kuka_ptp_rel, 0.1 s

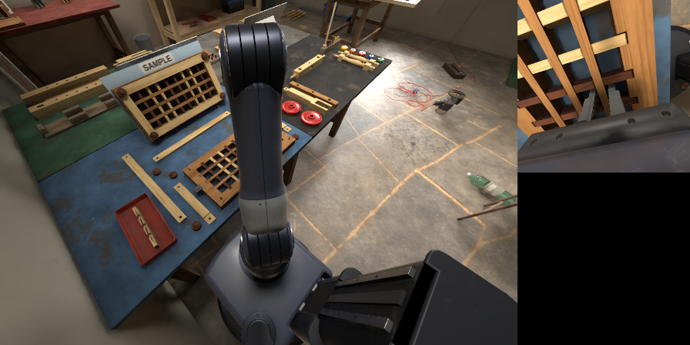R joints 38 35 104 0 41 -129, 365 -235 25, 0 0 -100, -100 -2 0, 18. Torso joints 410. Base. Head -46 56. Camera -10 101 664, 39 -41 -83, -72 -69 0

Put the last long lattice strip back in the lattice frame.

PTP_REL {A1 0.00, A2 -0.17, A3 -0.03, A4 0.00, A5 0.20, A6 0.01}
GRIP(23.2)
